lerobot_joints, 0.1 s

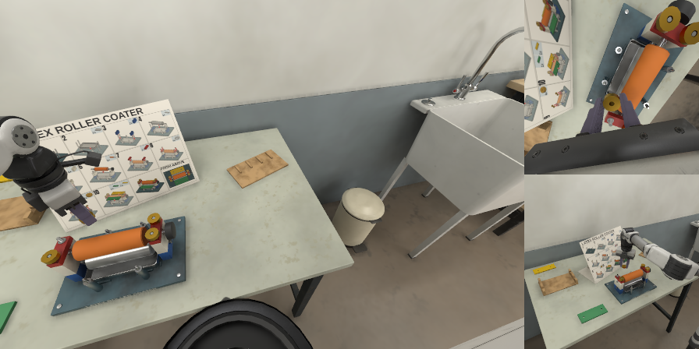R joints -91 110 89 102 70 86 -137, 628 307 160, 1 0 -100, -80 -60 0, 29. Torso joints 606. Base. Head -15 45. Camera 248 -21 579, 68 -19 -71, -27 -96 0
{"j1.pos": -91.4, "j2.pos": 110.5, "j3.pos": 89.1, "j4.pos": 102.0, "j5.pos": 69.8, "j6.pos": 86.3, "j7.pos": -136.6, "grip.pos": 26, "t1.pos": 605.6, "forward.pos": 0.0, "left.pos": 0.0, "turn_left.pos": 0.0, "pan.pos": -15.4, "tilt.pos": 45.2}

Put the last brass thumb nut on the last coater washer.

{"j1.pos": -94.4, "j2.pos": 109.2, "j3.pos": 88.0, "j4.pos": 97.5, "j5.pos": 70.8, "j6.pos": 89.6, "j7.pos": -146.4, "grip.pos": 15, "t1.pos": 605.4, "forward.pos": -0.1, "left.pos": 0.0, "turn_left.pos": 0.0, "pan.pos": -15.4, "tilt.pos": 45.2}
